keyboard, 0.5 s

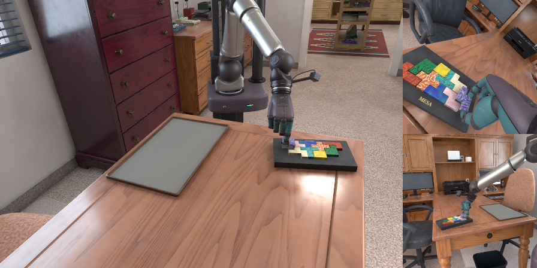R 236 497 814, 2 100 -1, -18 0 -98, 18, tips 15 24 124, 16 69 125, 7 45 63, -10 43 56, -22 42 51. Camera 550, -3 50 87, 100 6 0

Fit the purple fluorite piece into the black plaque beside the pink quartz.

> f3 w1 e1 x15
